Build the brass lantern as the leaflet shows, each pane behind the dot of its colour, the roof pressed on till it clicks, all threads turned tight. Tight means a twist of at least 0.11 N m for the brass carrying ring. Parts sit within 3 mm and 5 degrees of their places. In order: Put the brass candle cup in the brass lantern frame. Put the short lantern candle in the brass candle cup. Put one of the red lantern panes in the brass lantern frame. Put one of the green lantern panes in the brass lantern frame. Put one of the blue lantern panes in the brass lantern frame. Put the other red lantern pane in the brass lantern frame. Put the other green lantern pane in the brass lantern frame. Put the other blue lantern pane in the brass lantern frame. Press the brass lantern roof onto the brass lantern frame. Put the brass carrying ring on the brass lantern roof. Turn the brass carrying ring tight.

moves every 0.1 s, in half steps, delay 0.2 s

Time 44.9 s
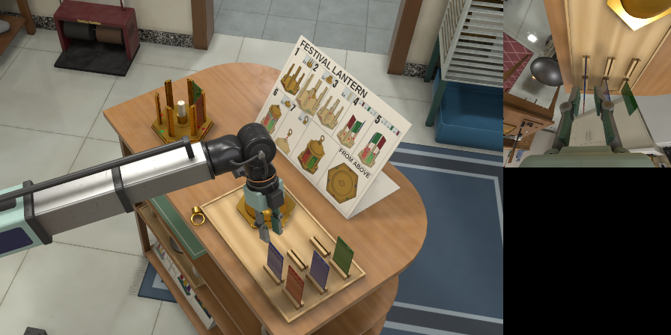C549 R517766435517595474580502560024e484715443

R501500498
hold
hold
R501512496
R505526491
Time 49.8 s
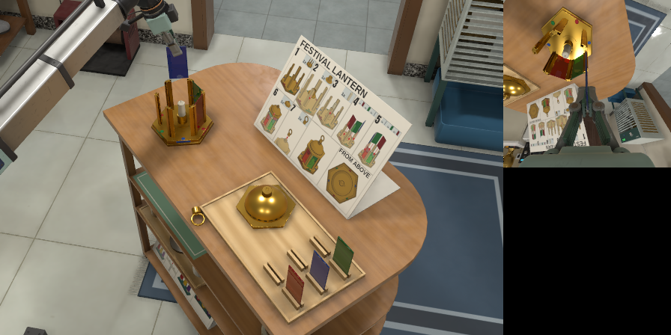C549 R455744570533594504489500599002e423696548

R500506500
R500512500
R500518500
hold
hold
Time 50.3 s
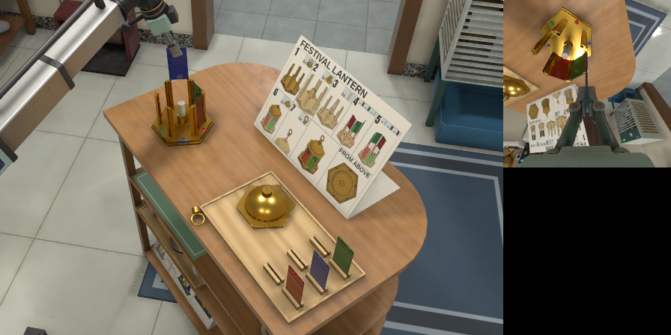C549 R455745570533594504489500599002e423697548

hold
hold
R500518500
R500536500
R500562500
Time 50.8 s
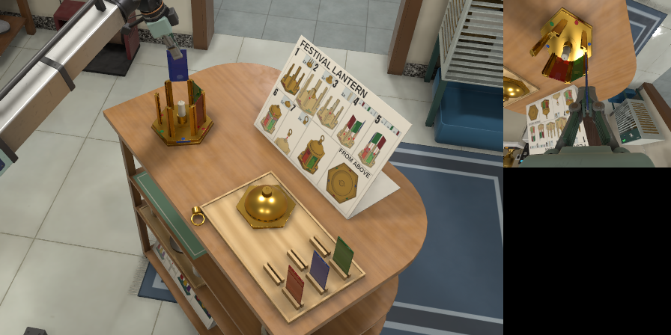C549 R455747570533594504489500599002e423699548

R500580500
R498594499
R500594500
R500584500
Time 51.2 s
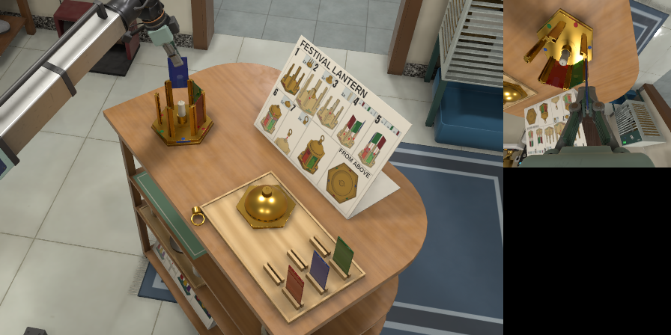C549 R455755570533594504489500599002e423706548

R500566500
R498548499
R498534499500500500510
R500520500
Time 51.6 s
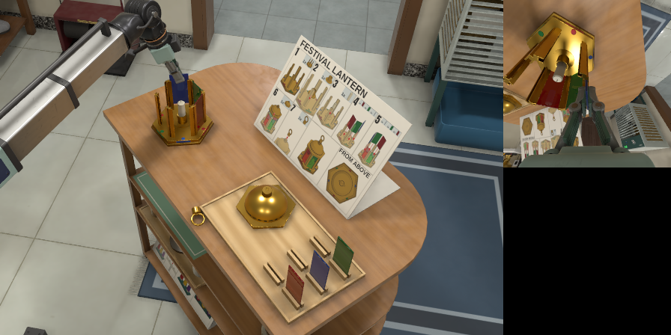C549 R455769570533594504489500599002e423719547

R500510500
hold
hold
hold
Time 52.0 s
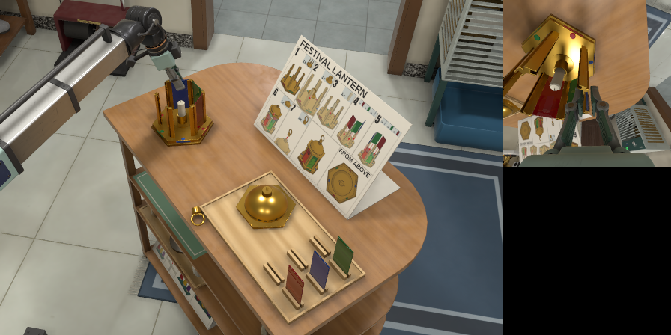C549 R455773570533594504489500599016e423722547

R500476500
R501450498
R503408493500502500500
R509380482500504500500
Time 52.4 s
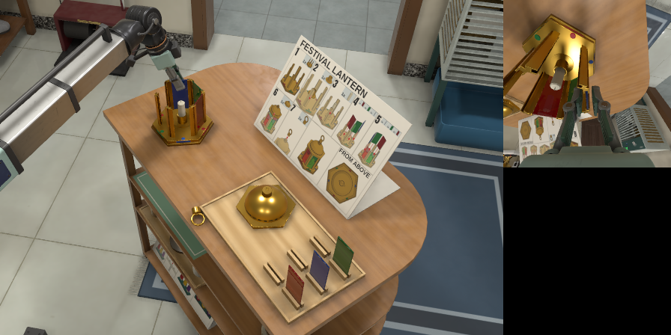C549 R455772570533594504489500599016e423722547

R524380448500510503500
R541400410500518503500
R558444377502524504500
R567480359502528504500
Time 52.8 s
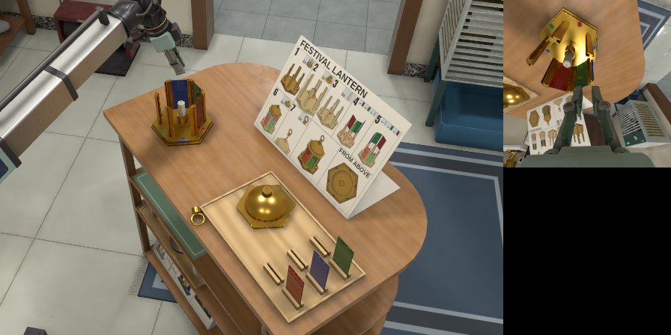C549 R457754566533594503492500600016e424707545

R571506351499530504500
R573514348499532504500
R571518347500532503500
R573520346500532503500
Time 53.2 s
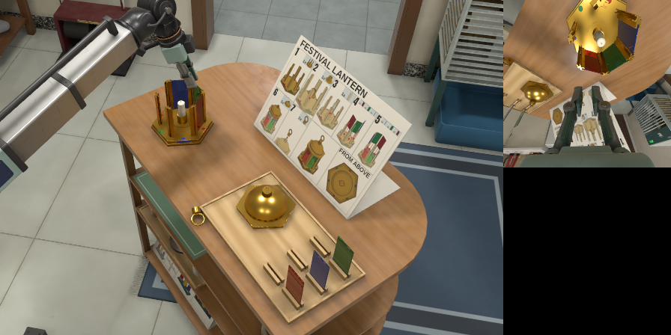C549 R468750543530595499508499600016e434701528

R573520346499532502500
R573520346499532502500
R573520346499532502500
R573518346499532502508
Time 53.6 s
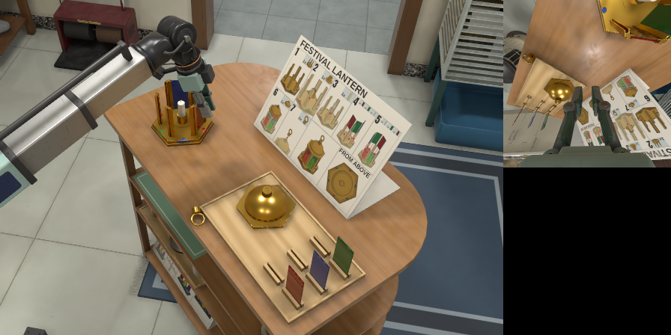C549 R480753518528596494526499597016e445704508

R573518346497532500500
R571520347497530500500
R571520347498530499500
R571520347498532499500
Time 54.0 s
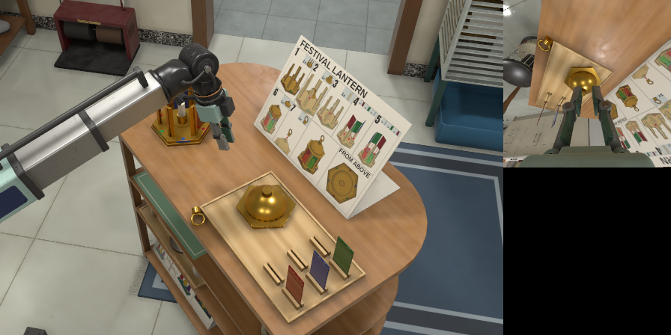C549 R492756493525596488543500591024e456707488

R573520346497532497500
R573518346497532497500
R573518346497532497500
R573518346497532497500
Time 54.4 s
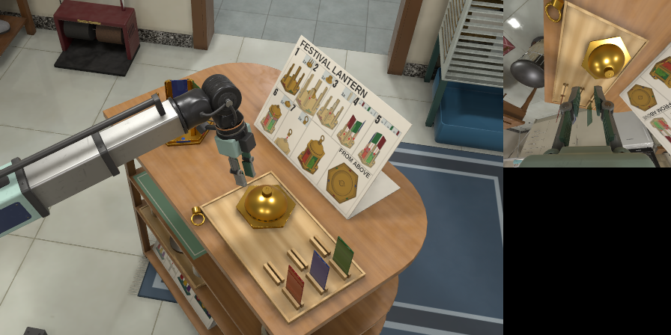C549 R504760468523596483558500582024e467710469

R573520346497530497500
R571520347497530497500
R570520349495530496500
R568518357495530496500
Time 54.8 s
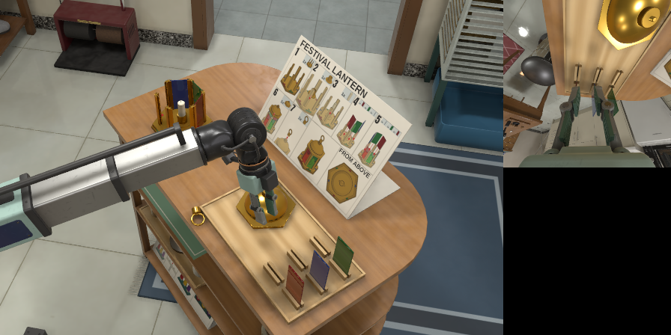C549 R516763443521595478571500570024e479713450

R557514381497524497500
R541510410497518497500
R523506446
hold
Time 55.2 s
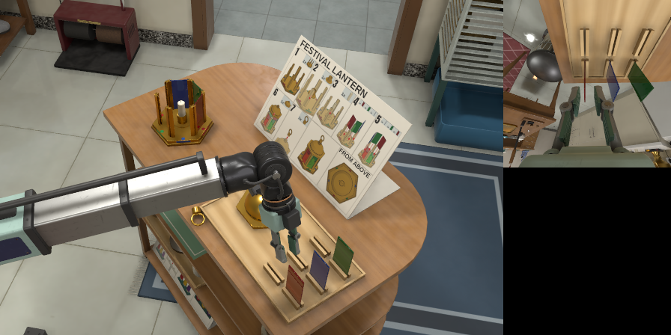C549 R527766421519595474581500558024e491715433

R505502491
hold
hold
hold
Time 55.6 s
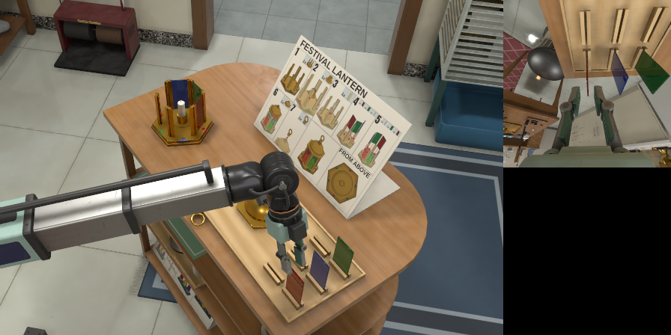C549 R529766416518594472583500556024e494716428

R501512498
R504526495500502500500
R508538491
R509542489
R508540491
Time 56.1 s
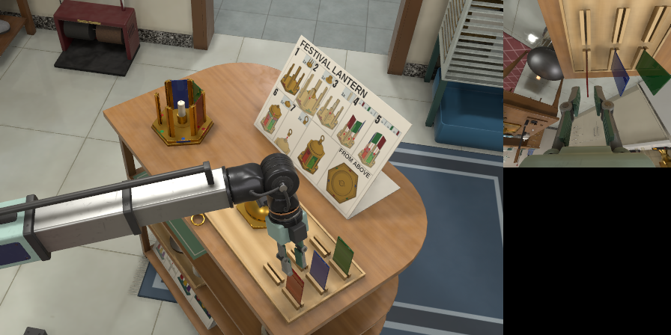C549 R529768416518594472583500556024e494718428

R506534492500500500476
R505522494
hold
hold
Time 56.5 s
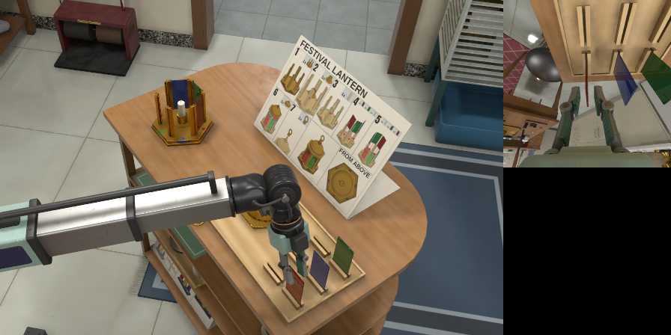C549 R530774414518594472583500555023e495723426

R501500498
R500482500
R496458505500498500500
R480440535502486504500
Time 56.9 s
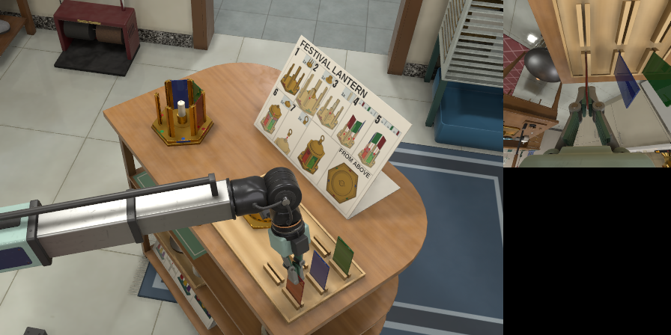C549 R531775414518594472583500555002e496724426

R458434571504472508500
R438446606504458511500
R426456628506448512500
R418466637504444514500
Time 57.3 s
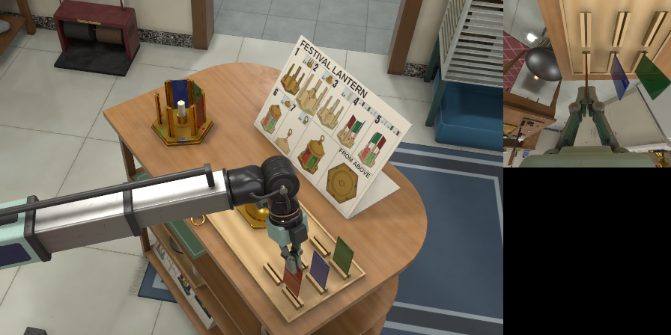C549 R528768418518595474580501560002e493717429

R417468641506442512500
R415468644506440512500
R415470644507440511500
R415470644507440511500
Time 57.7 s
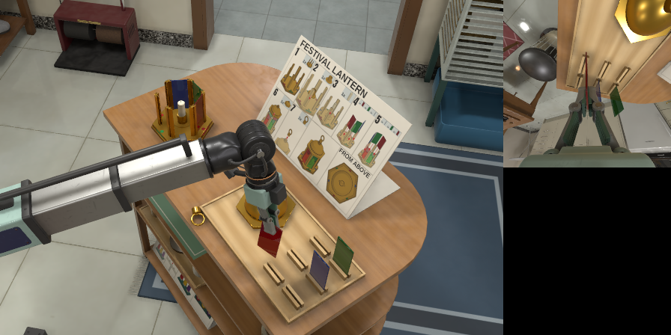C549 R516761440519597482558504581002e481711443

R415470644508440509500
R416470643507440508500
R416470643508440506500
R416468643507440503500
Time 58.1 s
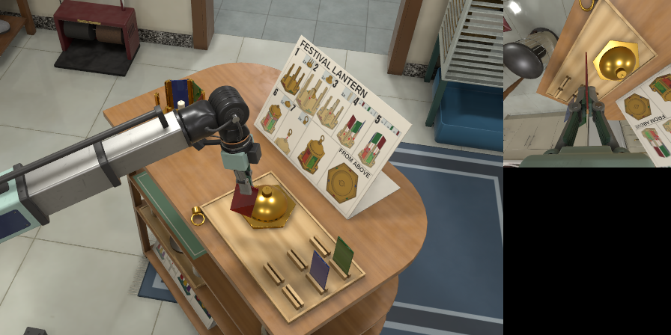C549 R502756463518598491528504596002e469706459

R415470644509440502500
R415470644507438501500
R415470644508438499500
R415468644508440499500
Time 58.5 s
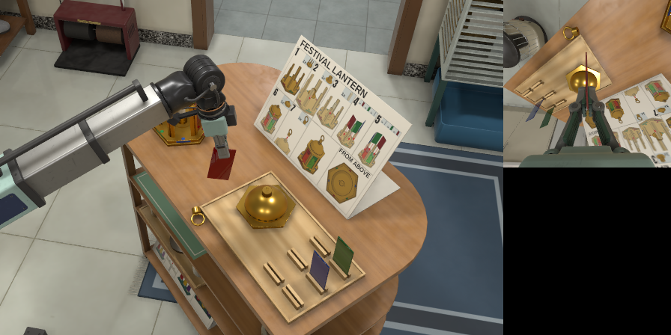C549 R488751487517599501494501600002e457701474

R415468644508440496500
R415470644508440496500
R416470643508440493500
R416468643509440492500
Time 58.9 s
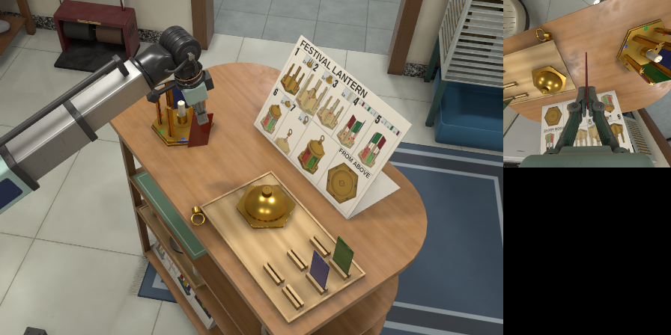C549 R474746510516598510460497592002e446697490

R416468643509440492500
R415468644509440489500
R416472643509442489500
R418486637510444488500
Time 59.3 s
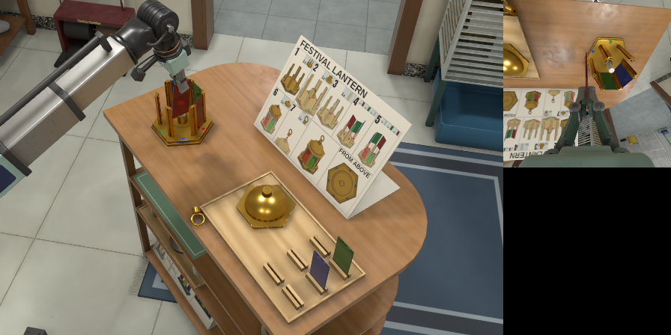C549 R460741533515597519432496573002e435693506

R427504623509450489500
R448528587506464492500
R472544547
R490538515
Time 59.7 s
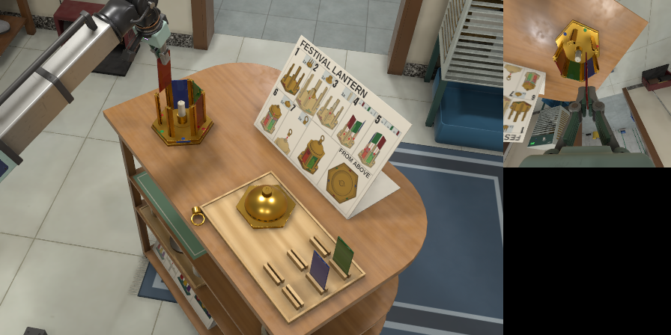C549 R447738556514595528412498548002e424692521

R497522503501498498500
hold
hold
hold
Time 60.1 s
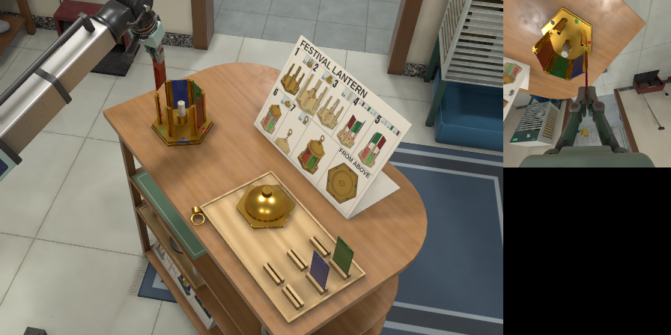C549 R443744562513594531408499540002e422697525

R501502498
R501504498
R501512498
R501516498
R500514500
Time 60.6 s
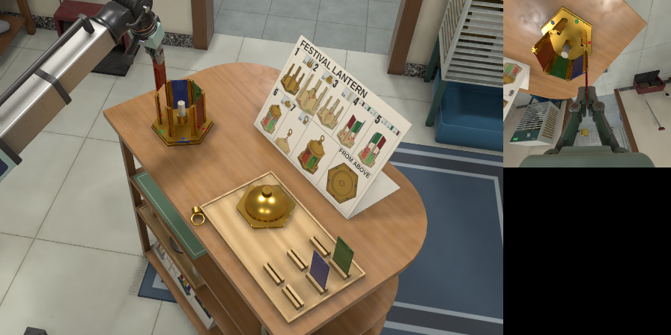C549 R444744562513594531408500540002e422698525

hold
R500512500
hold
hold
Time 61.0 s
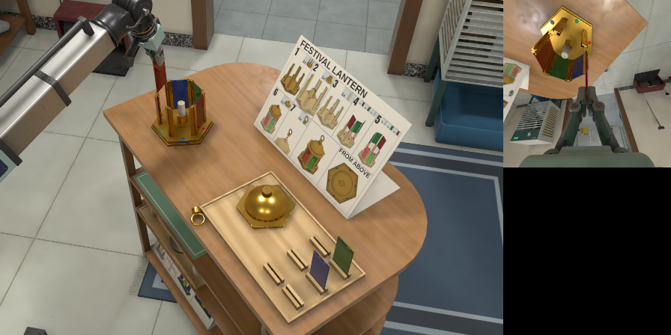C549 R444745561514594532408500540002e421699524

R500506500
R500502500499500502500
R500496500
R500492500500500500500
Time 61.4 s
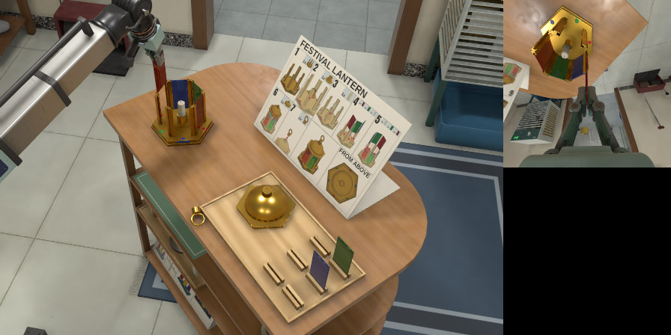C549 R443745561514594532408500540002e421699524

R500490500
R500490500
hold
hold
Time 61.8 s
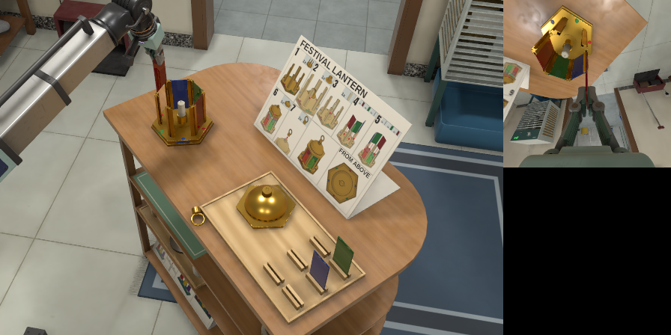C549 R443744561514594532408500540002e421698524

hold
R498502499
R498506499497500500500
R498512499
R500518500
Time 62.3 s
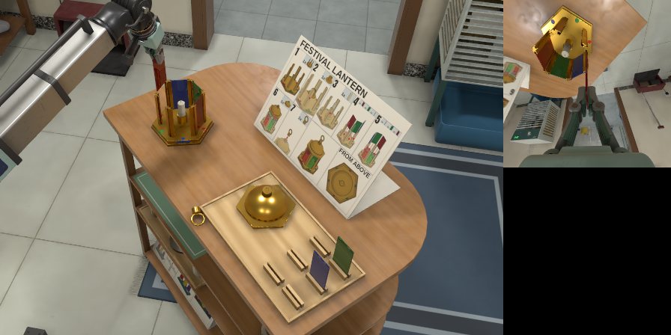C549 R443744561514594532408500540002e421697524

hold
R500508500
hold
hold
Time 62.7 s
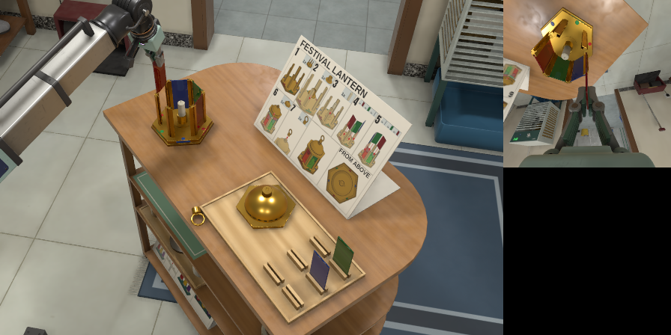C549 R443746561514594531408500540002e421699524

R500518500
R500536500
R500562500
R500580500
R500592500
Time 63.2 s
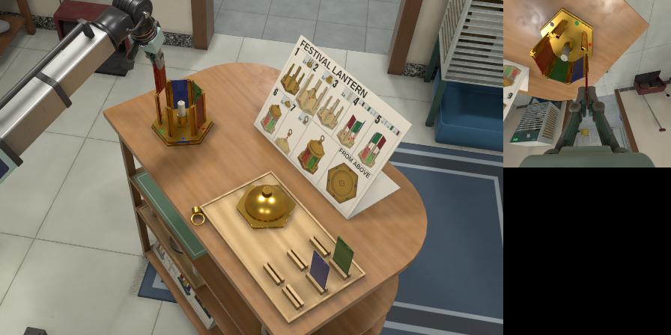C549 R443748561514594531408500540002e421701524

R498596499
R498584499
R498568499
R500548500
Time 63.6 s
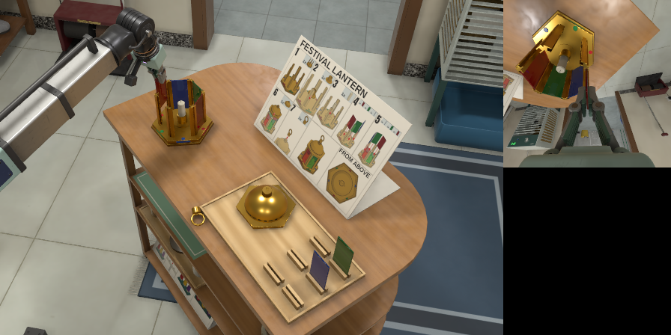C549 R443762561514594531408500540002e421713524

R501534498500500500510
hold
hold
R500504500
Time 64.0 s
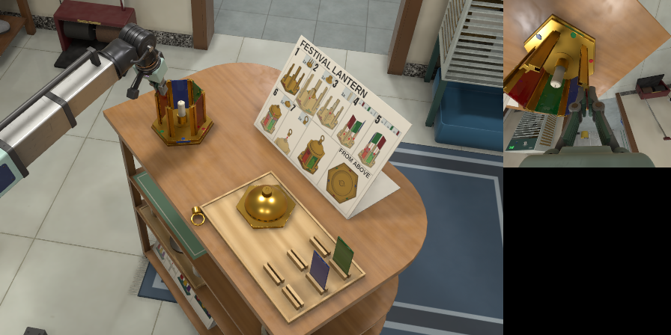C549 R443772561514594531408500540002e421722524

hold
hold
hold
hold
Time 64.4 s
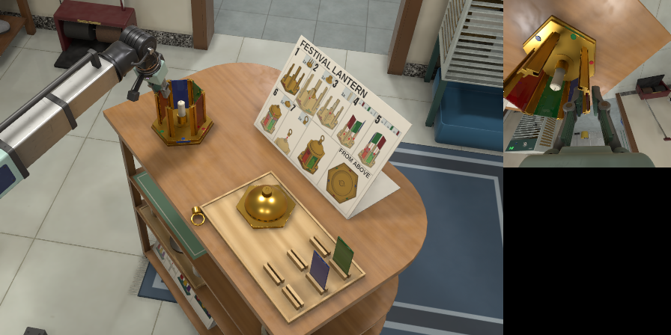C549 R443773561514594531408500540016e421723523

R500476500
R501450498
R505408494500504500500
R513382484499508502500
R538380459496520505500
